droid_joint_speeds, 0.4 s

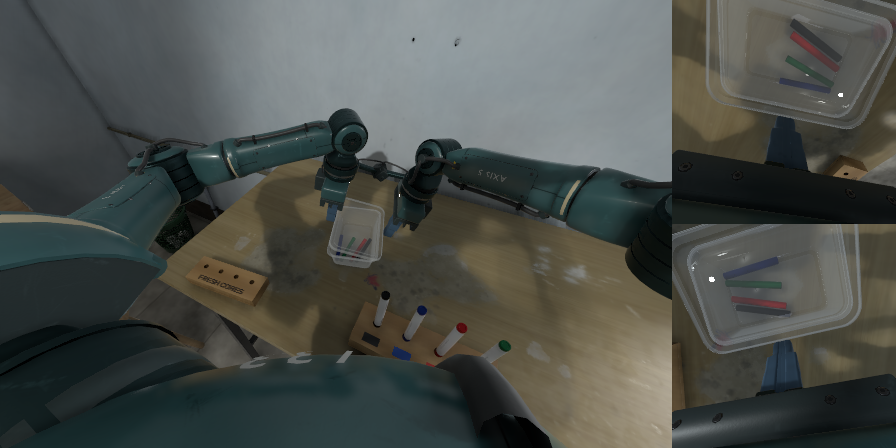R joints 90 -4 -107 55 -68 66 128, 513 102 64, -8 25 -96, 96 27 0, 0. L joints 69 43 -70 97 72 -105 -24, 474 235 92, -3 14 -99, -96 -27 -1, 0. Torso joints 286. Base. Camera 102 36 495, 62 31 -72, 45 -89 0

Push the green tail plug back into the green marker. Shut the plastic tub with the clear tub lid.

[0.01, -0.12, -0.05, -0.09, -0.04, 0.04, 0.06, 1.00, -0.11, 0.12, 0.06, 0.05, 0.01, 0.15, -0.07, 1.00, 0.000, 0.000, 0.000, 0.000]
